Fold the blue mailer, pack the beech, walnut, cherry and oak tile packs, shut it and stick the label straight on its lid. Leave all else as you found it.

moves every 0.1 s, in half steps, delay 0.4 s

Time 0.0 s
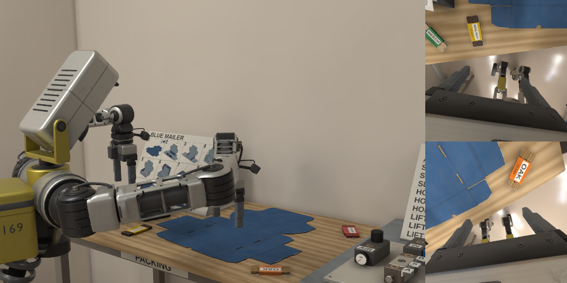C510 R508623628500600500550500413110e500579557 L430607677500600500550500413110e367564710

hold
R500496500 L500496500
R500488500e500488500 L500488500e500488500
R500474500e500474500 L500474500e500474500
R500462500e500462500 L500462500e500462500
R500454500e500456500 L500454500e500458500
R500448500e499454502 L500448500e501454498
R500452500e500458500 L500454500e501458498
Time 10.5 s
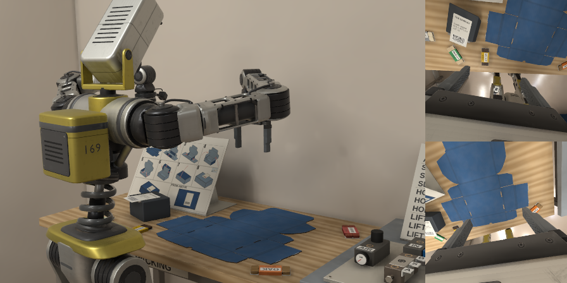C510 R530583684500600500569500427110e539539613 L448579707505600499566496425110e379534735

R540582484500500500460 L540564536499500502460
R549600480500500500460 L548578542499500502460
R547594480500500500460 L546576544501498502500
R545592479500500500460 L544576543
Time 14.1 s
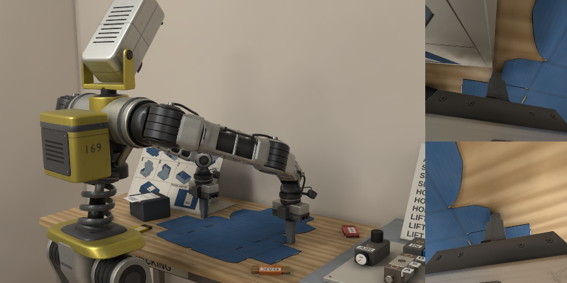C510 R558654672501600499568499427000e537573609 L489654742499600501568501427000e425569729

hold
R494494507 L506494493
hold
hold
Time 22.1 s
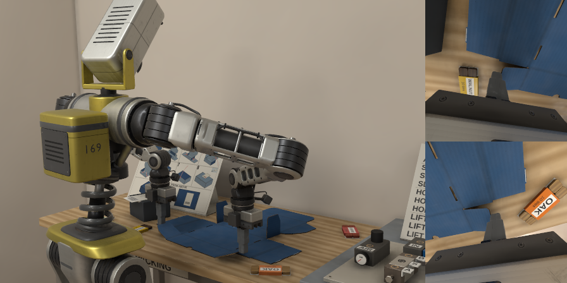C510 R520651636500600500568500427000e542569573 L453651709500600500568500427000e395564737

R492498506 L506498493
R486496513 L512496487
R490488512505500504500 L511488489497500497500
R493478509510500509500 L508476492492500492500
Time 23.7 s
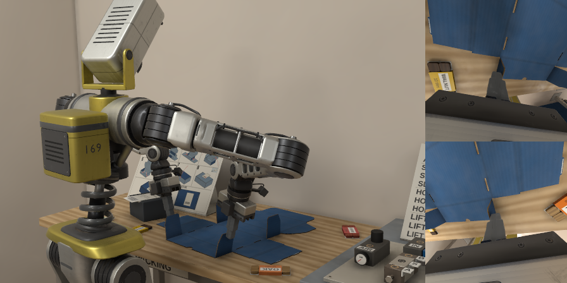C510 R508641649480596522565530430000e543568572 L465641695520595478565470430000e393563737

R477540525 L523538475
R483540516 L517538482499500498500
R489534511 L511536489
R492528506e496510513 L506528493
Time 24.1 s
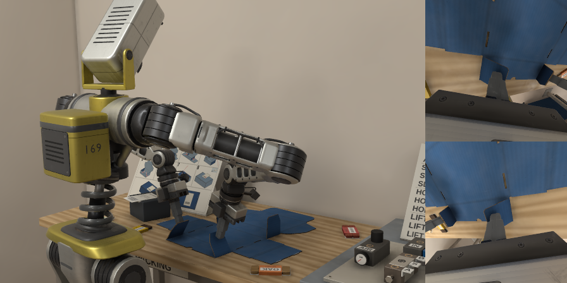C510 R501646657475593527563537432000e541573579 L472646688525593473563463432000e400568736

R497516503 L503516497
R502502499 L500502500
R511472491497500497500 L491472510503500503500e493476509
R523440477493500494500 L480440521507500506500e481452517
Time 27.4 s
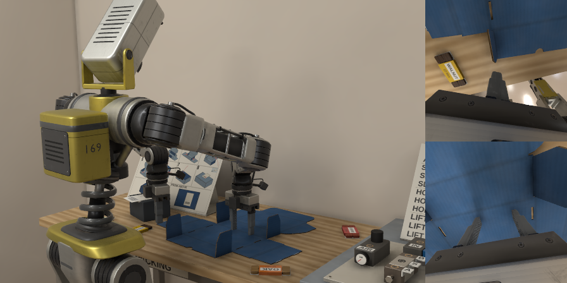C510 R521655694500600500568500426091e526576626 L455642684500600500535500407000e411563735

L523474521
L527472528
L535474532
L541478538
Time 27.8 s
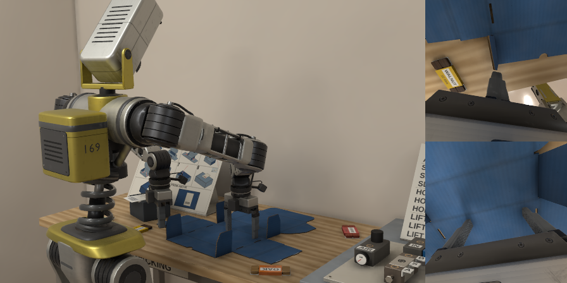C510 R521655695500600500568500427109e525576627 L457644687500600500536500407000e411563735

L546486544e515478500
Re501506498 L547498546e516486496
L547510548
L542524545
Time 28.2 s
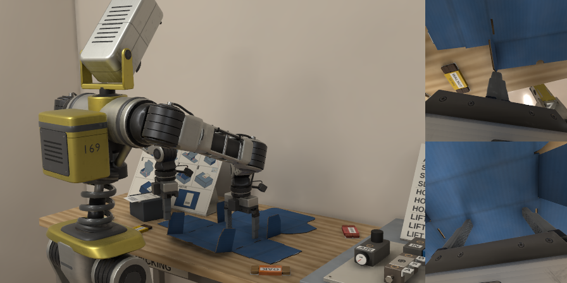C510 R521655695501600500568500426109e524576627 L462638691500600499535499406000e411559736

L533534538
L522540527
L510542517
L500526508
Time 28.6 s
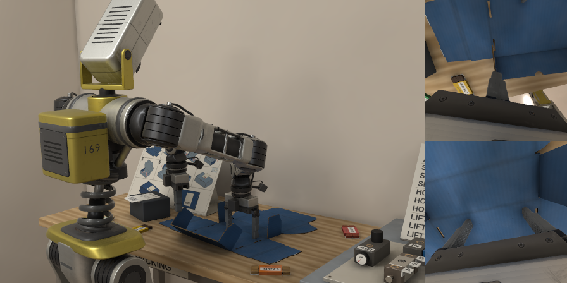C510 R521655695501600501568500426109e525575628 L472635699501600500535499406000e414556736

L492508500
R503520490 L492492500
R503510490 L498480501
R503490490 L502472501
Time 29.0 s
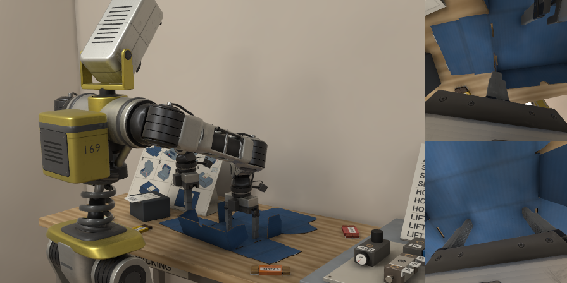C510 R521655695501600501568500426109e525575628 L478636705502600500536499407000e416557735

R502470492 L501476498
R500468500 L500482500
hold
hold
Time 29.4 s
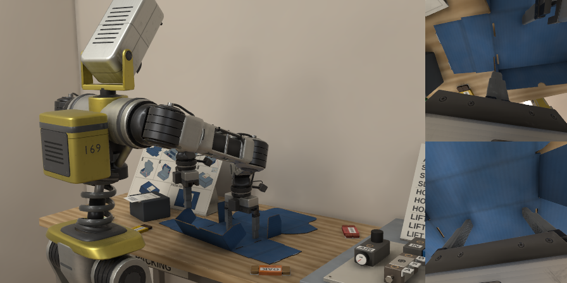C510 R521655694500600500568500426110e526575626 L477633705500600500536499407000e415555735

hold
hold
hold
hold
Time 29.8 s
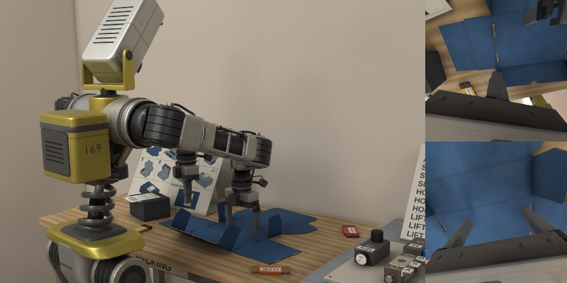C510 R521651694500600500568500426110e527573626 L477630705500600500536499407000e415554736

L501504498
hold
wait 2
R506456502503494497460 L500500500502500501540
R516414502504490495460 L504500495502496501540
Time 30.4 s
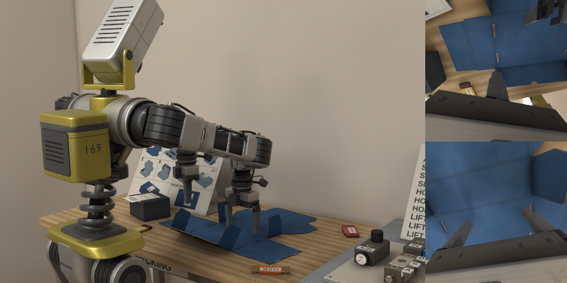C510 R521651694500600500568500426110e527573626 L477630705500600500536500407000e415554736

R542416505505484491460 L527500470500480500540e539500488
R567446506508478488460 L550506445498464499540e565510476
R590470511511472484460 L558524439500460500540e573522468
R608486513511470482468 L550544447500464500540e565532466
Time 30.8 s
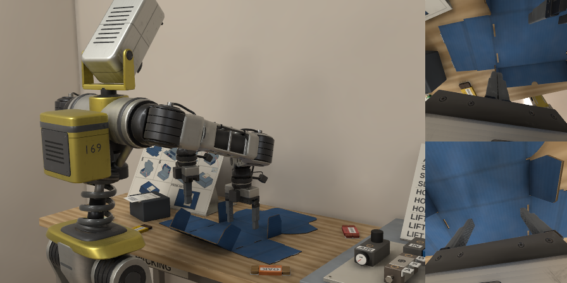C510 R523641694502600502571500429071e530569624 L477630704500600500537500407031e416554735

R615496513512468480500 L536566460500470500500
R606496513512470480500e509492490 L526574472501478498500
R566498508508480488500 L513550483
L504518495
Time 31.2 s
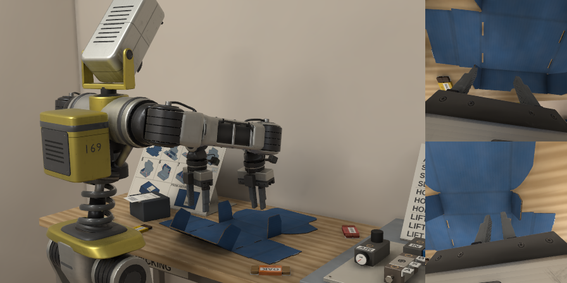C510 R541633696512599510583495444000e534563620 L488635692500600500560500420109e430558729

R500502500 L499502502500500500500
L499500502
R500502500
hold
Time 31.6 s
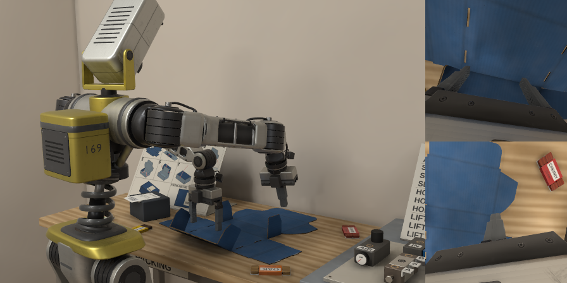C510 R556633698519597518590490457000e535562619 L492646688500600500568500427110e435565725

hold
R498500501
L500498500
hold
hold
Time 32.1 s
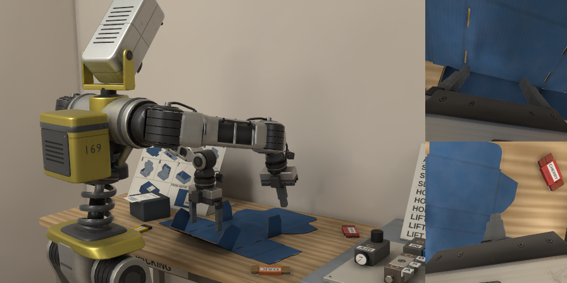C510 R556633698519597518590490457000e535562619 L492646689500600500568500427110e435565725

hold
R501514498 L503520505500502500500
R501528496500502500500 L506538508500504500500
R502538494500504500500 L505546505500504500500
R502540492500504500500 L501542502
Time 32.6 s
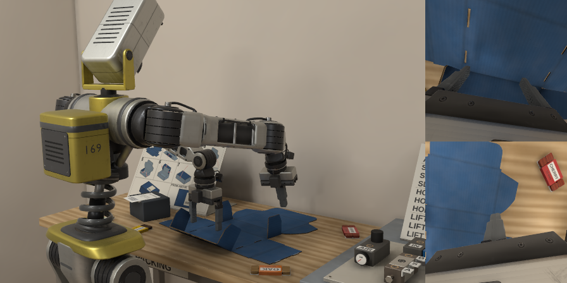C510 R556633698519597518590490457000e535562619 L492646689500600500568500427110e435565725

R494538490 L500536500
R491528489 L500530500
R489516489 L500526500
R491504489
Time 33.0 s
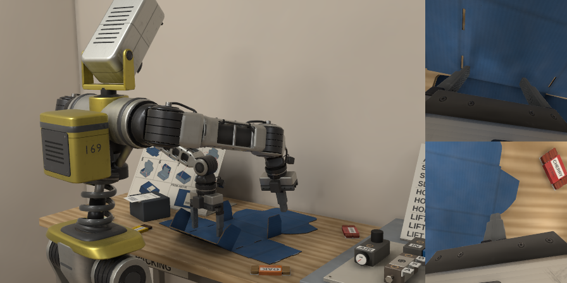C510 R556639697519597517589490455000e534566619 L492653690500600500566500425110e436570723

R485488486
R477478479
R470476473
R467480470e518478472
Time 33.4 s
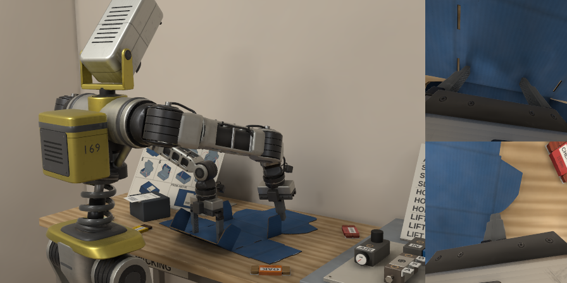C510 R554643695520596517588490454000e535568617 L493655690500600500566500425109e436571722

R462486467
R463484467
R462494465
R464504465
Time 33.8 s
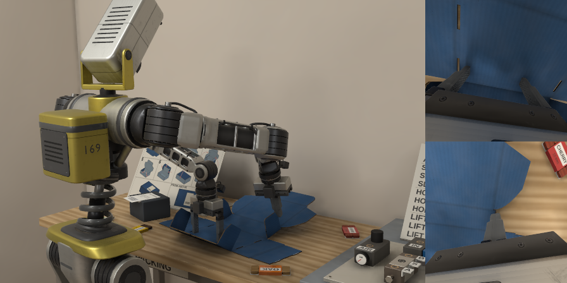C510 R549638690520596518588490455000e539564611 L493655690500600500566500425109e436571722

R465514468
R468518472
R477520479
R485522486
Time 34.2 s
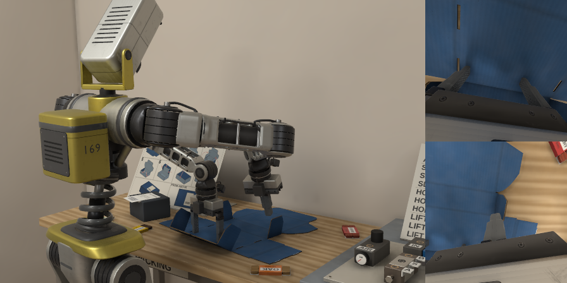C510 R540636682520596517588490455000e541563604 L493655690500600500566500425109e436571722

R493518494 L500520500
R500510500 L500510500
L500490500e501486504
L500470500
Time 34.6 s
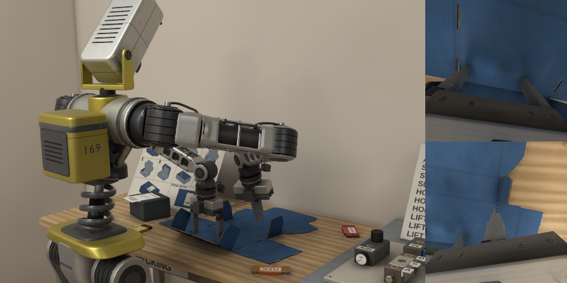C510 R534639677520597517588490454000e542565601 L493655690500600500566500425109e436571722

R500500500 L500470500
hold
L500498500
hold
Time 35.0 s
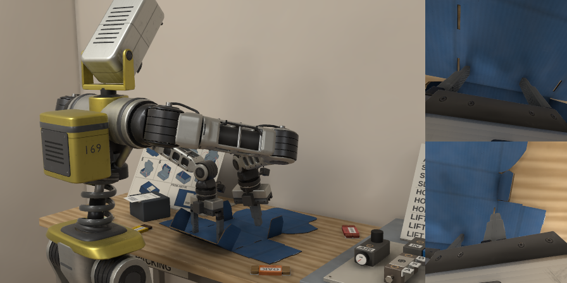C510 R534641676519597517589490455000e542565601 L493654690500600500566500425110e436568723

hold
hold
hold
hold
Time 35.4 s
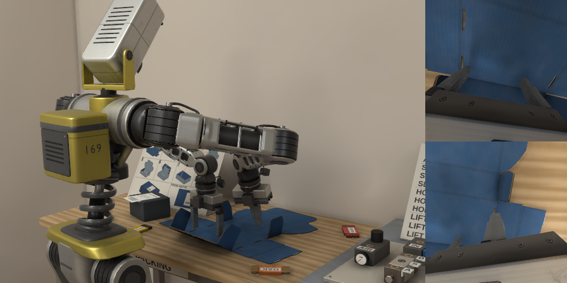C510 R533641676519597517589490455000e542565601 L492650690500600500566500425110e435567724

hold
R525482501502514515500 L498516499
R549466503502526532500e509480482 L498532499
R561470504502530538500 L499534498
R559486506504530538500 L500526500
R557506505504530538500 L499518502
R554520509502530536500
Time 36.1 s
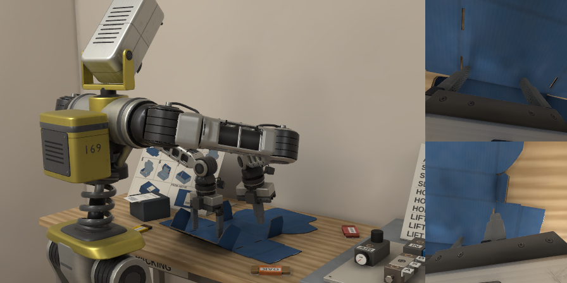C510 R538638676510598516584500446000e543563599 L492654690500600500566500425110e436569723

R524528517500518523500
R493526525500506508500
R474516534503500503500
R468504539509500507500
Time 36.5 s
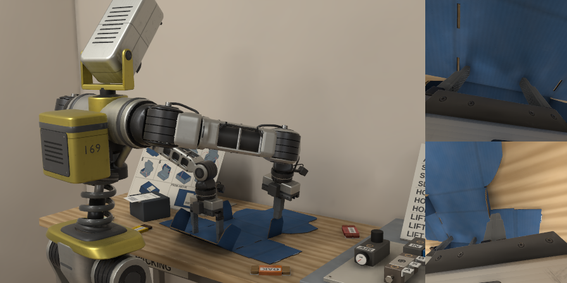C510 R551637678486597519566524429000e542566599 L492655689500600500566500425110e436570723

R466506540509500507500
R466516540509500507500
R468526539507500506500
R472534534507500506500
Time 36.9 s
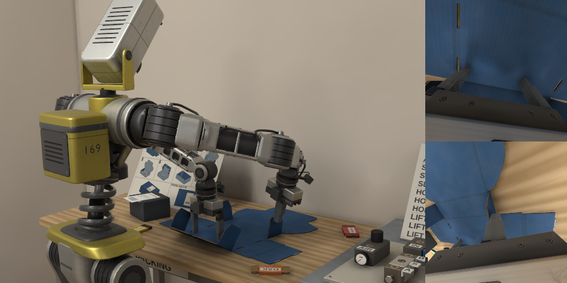C510 R546641684480595522563530428000e539570605 L492655689500600500566500425110e436570723

R478538527
R484542519
R490538514e483512522
R494530507
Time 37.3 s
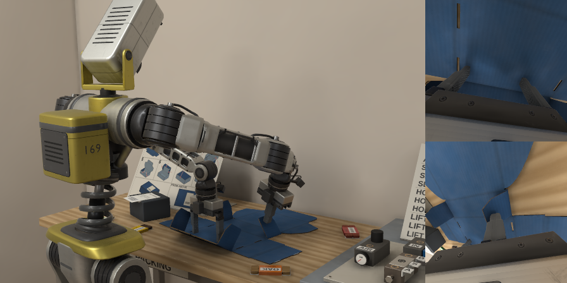C510 R539645692476593528561537430000e536575610 L492655689500600500566500425110e436570723

R499516504
R502502501
R511474491496500499500
R520442479493500496500
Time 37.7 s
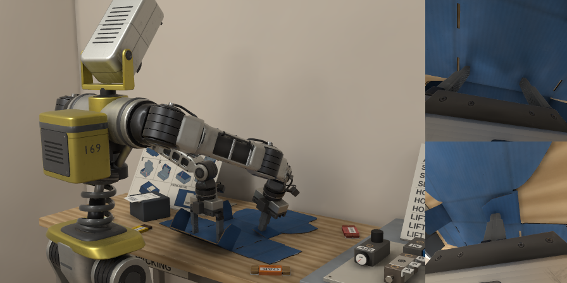C510 R537653695476593528561537430000e532578614 L492655689500600500566500425110e436570722

R534426466490500491500
R541432457487500488500
R543444456483500487500
R541458464482500483500e515456492
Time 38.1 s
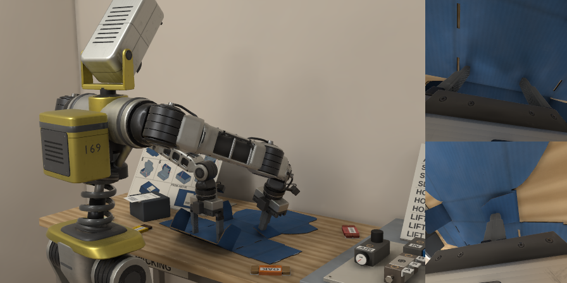C510 R539647693477594526562535429000e535574612 L492655689500600500566500425110e436570722

R541478503491502473500e503466513
R544494543499502465500e487482538
R543502562504502462500e480490550
R542500559504504462500
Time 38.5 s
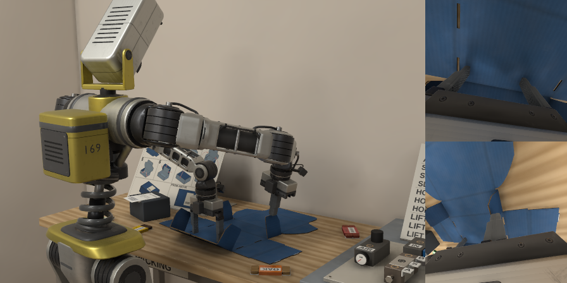C510 R547634684488598515565519426000e540565607 L492655689500600500566500425110e436570722

R527500539503502474500
R510500515
hold
hold
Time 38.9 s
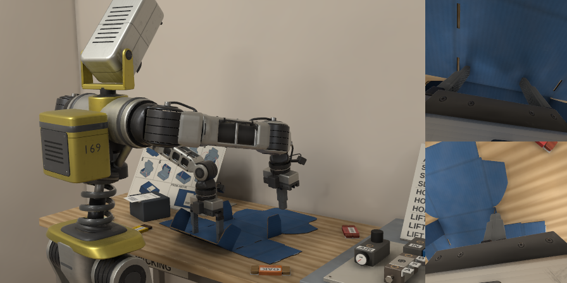C510 R556633694515597516566502425000e537562616 L492655689500600500566500425110e436570722

hold
hold
R501504502
R503506503
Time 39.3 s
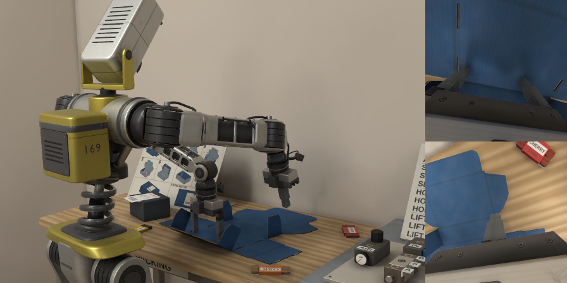C510 R558633696520597517566500425000e536561618 L492655689500600500566500425110e436570722

hold
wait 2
R500514500
R498528499
R498540499
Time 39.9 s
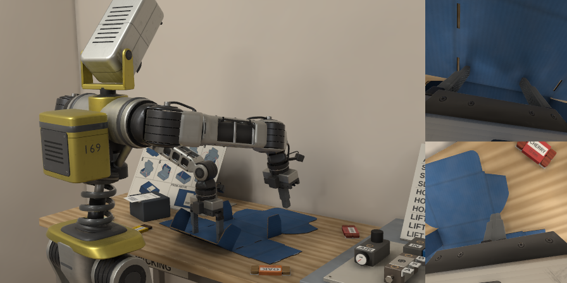C510 R558633696520597517566500425000e536562618 L492655689500600500566500425110e436570722

R498544501
R494540498
R492530492
R489516489
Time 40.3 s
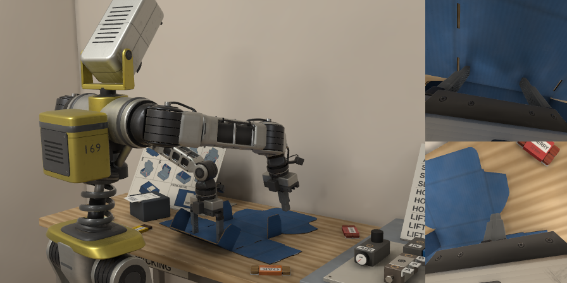C510 R557638696520597517566500425000e535564618 L492655689500600500566500425110e436570722

R489502489
R485486486
R478476481
R472476475e520474474
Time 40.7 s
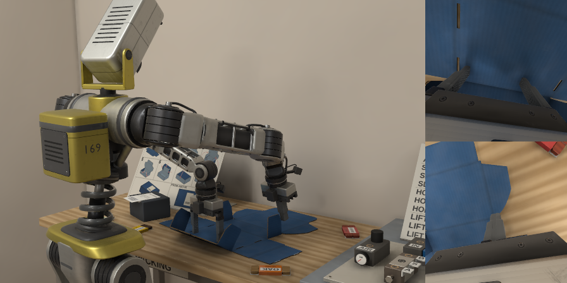C510 R555644694520597517566500425000e535568618 L492655689500600500566500425110e436570722

R468478472e518476472
R462486465
R457494461497496503500 L499518502500500500500
R452510458492478500500
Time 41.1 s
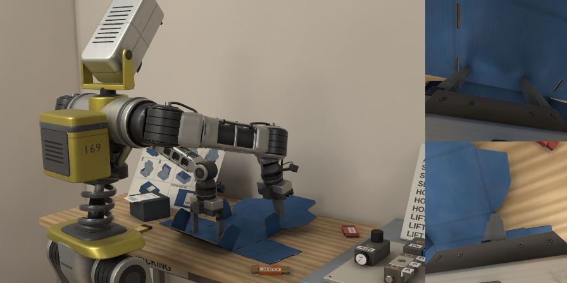C510 R551639691521596518566500425000e538564613 L492655689500600500566500425110e436570723

R451520459487460496500
R452530462485452494500
R460540466487454494500
R472544474490472497500e501504498
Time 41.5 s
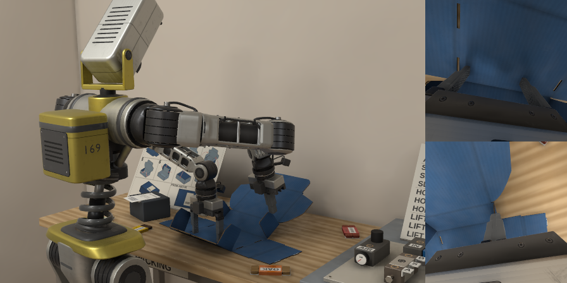C510 R543634684521596519571499429000e541560605 L492655689500600500566500425110e436570722

R484544483494490500500e498510501
R498538493
R507536498
hold
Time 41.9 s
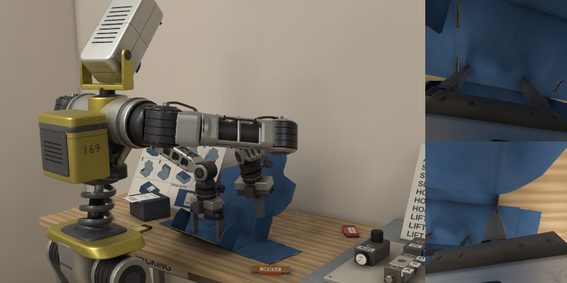C510 R534636677520596518588491453000e542559603 L492655689500600500566500425110e436570722

hold
hold
R504530495
R494530490
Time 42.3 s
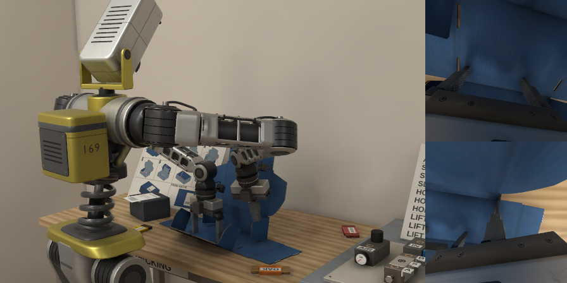C510 R532638676520596518588491454000e542560602 L492655689501600500566500425110e436570722

R491530487
R497528489
R502526494
R505524497
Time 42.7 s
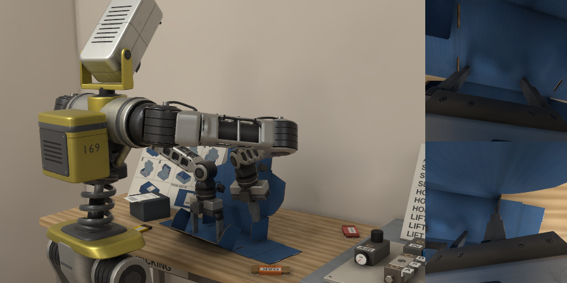C510 R531639675520596518588491454000e542561602 L492655689500600500566500425110e436570722

hold
hold
R503524497 L498500501500500500460
R501524498 L498480501500502500460
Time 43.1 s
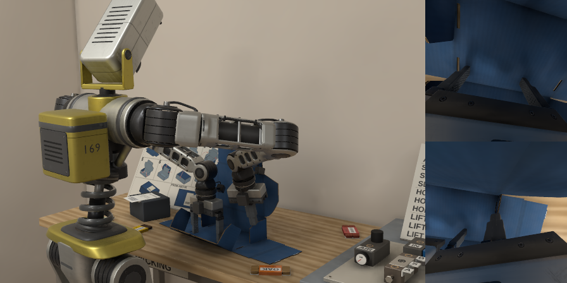C510 R530640674520596519588490454000e543561601 L492655689500600500566500425110e436570722

L495456503500512500467
L490446506500524500500
L482456512500542500500
L475472516499556502500e478468521
L471480515499562502500e478470519
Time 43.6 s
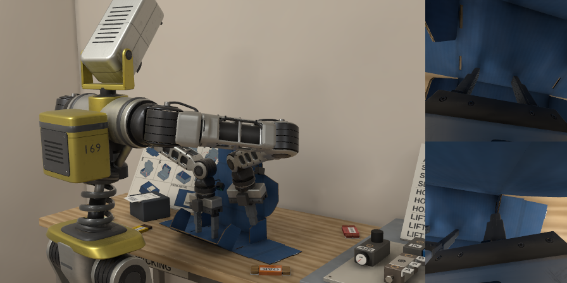C510 R530640674520596518588490454000e543561601 L491650689500600500563500422068e435568724

L471480515499564502500e474476518
L471480515499566502500e472478517
L473480515499566502500e475474516
L473482515500564500500e473476515
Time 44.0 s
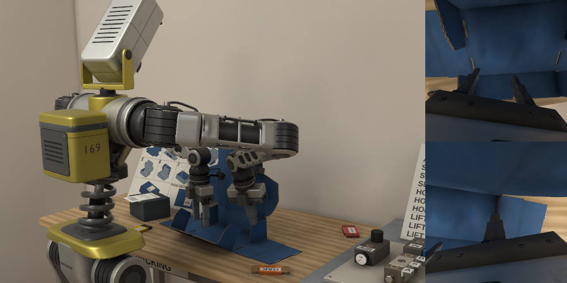C510 R530640674521596518588490454000e542561601 L486642692501600500530500404068e430561729

L473480515500564500500e469480514
L470480517499564502500e472476513
L470480517499564502500
L471482515499566502500
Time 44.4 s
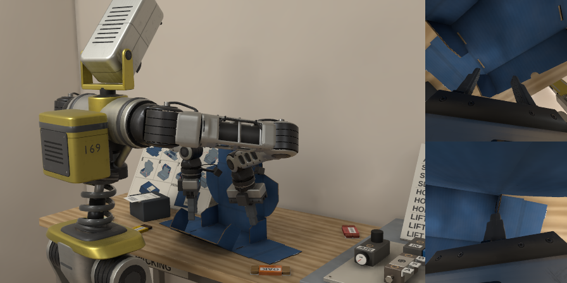C510 R530640674521596518588490454000e543561601 L480638695501600500481500402068e424556732

L475484516500562500500
L492504514500538500500
L508524515
L513528512
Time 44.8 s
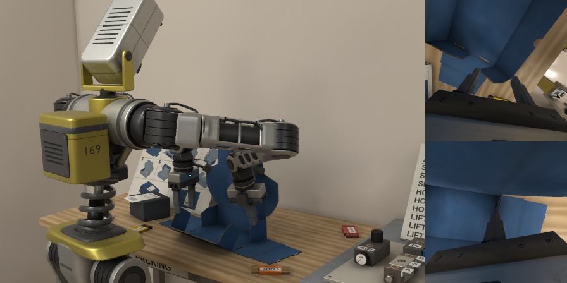C510 R530640674521596518588490454000e543562601 L473633698500600500437500423068e417551735

L512520510
L519508516
L527500524
L533500530
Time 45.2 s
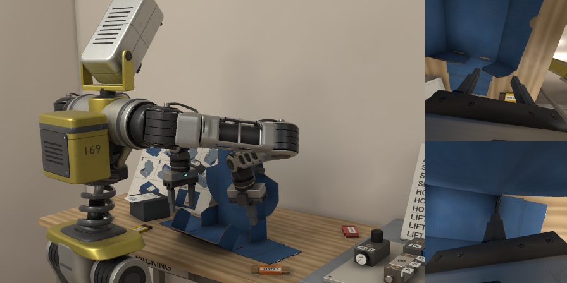C510 R530640674521596518588490454000e543562601 L473636701500600500425500434068e416552735

L535506531e521498493
L533512530
L533520532
L531528529
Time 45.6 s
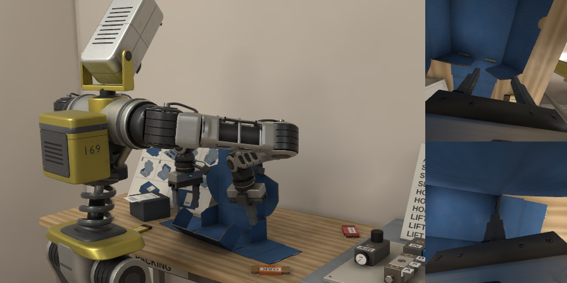C510 R530640674521596519588490454000e543562601 L477635705500600500425500434069e418552735

R501522498 L528534526
R501512498 L514534516
R501498498 L503532505
R501480498 L495528496
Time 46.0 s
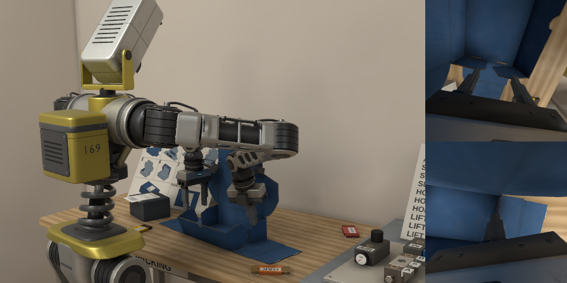C510 R530640674521596519588490454000e543561601 L485637711500600500425500434068e422553733

R505466495498502501500
R524484467496510507500e509484469 L490524493
R545514434492520512500e512494441
R556528418492524514500e511500430
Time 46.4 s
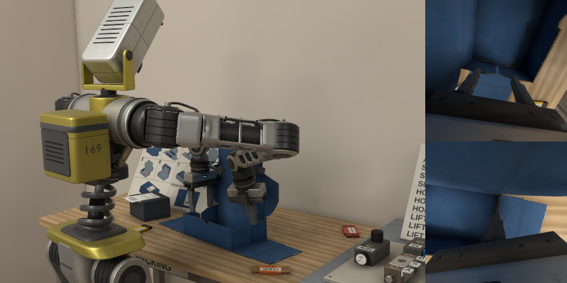C510 R529638674520596517588490454000e543561601 L488639714501600500425500434067e424555732

R554528417491526516500e507504431
R554526419491526516500e503500437
R554528417490526514500
R554528417490524514500
